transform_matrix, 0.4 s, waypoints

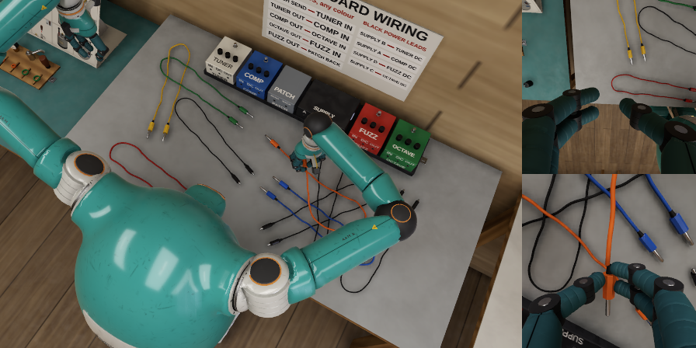R 456 -155 910, 1 0 -100, -66 76 0, 6, tips 0 -12 145, 12 10 146, -12 12 147. L 327 434 1183, 0 1 -100, 0 -100 -1, 22, tips 0 20 146, 12 -18 146, -12 -18 146. Base. Camera -112 -269 2087, 37 17 -91, 49 -87 4
right matrix: -0.755 -0.655 0.008 0.456 -0.655 0.755 0.002 -0.155 -0.007 -0.004 -1.000 0.910; gripper: 0.006; thumb: 0.000 -0.012 0.145; index: 0.012 0.010 0.146; middle: -0.012 0.012 0.147
left matrix: 1.000 0.000 -0.004 0.327 0.000 -1.000 0.009 0.434 -0.004 -0.009 -1.000 1.183; gripper: 0.022; thumb: 0.000 0.020 0.146; index: 0.012 -0.018 0.146; middle: -0.012 -0.018 0.146
base: 0.000 0.000 0.000

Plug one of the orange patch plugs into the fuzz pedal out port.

right matrix: -0.929 -0.370 0.000 0.465 -0.370 0.929 -0.005 -0.296 0.001 -0.004 -1.000 0.910; gripper: 0.000; thumb: 0.000 0.007 0.136; index: 0.012 -0.005 0.140; middle: -0.012 -0.005 0.140
left matrix: 1.000 0.000 -0.005 0.327 0.000 -1.000 0.011 0.434 -0.005 -0.011 -1.000 1.182; index: 0.012 -0.019 0.146; middle: -0.012 -0.019 0.146
